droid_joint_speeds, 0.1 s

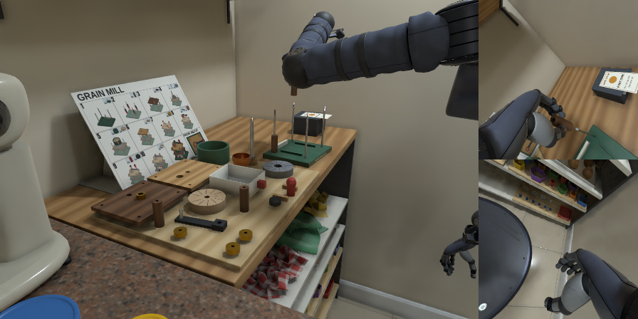R joints -24 12 -8 49 26 -10 -12, 96 -290 488, -37 0 -93, 93 0 -37, 60, tips 15 9 125, 21 84 126, 4 85 125, -12 85 122, -28 87 109. L joints 75 15 -64 87 38 -86 49, 641 13 1136, 8 4 -100, -98 18 -7, 12, tips 15 -33 123, 24 -58 125, 6 -62 125, -10 -43 56, -22 -41 51. Torso joints 800. Camera -155 956 1308, 71 -61 -35, -65 -76 -1

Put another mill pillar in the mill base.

[-0.02, -0.02, 0.04, 0.03, -0.05, -0.02, 0.00, 0.37, 0.000, 0.000, 0.000, 0.000, 0.000, 0.000, 0.000, 0.000, 0.000, 0.000, 0.000, 0.000, 0.000, 0.000, 0.000, -0.01, 0.02, 0.01, 0.02, 0.01, 0.00, 0.00, 1.00, 0.000, 0.000, 0.000, 0.000, 0.000, 0.000, 0.000, 0.000, 0.000, 0.000, 0.000, 0.000, 0.000, 0.000, 0.000, 0.000]
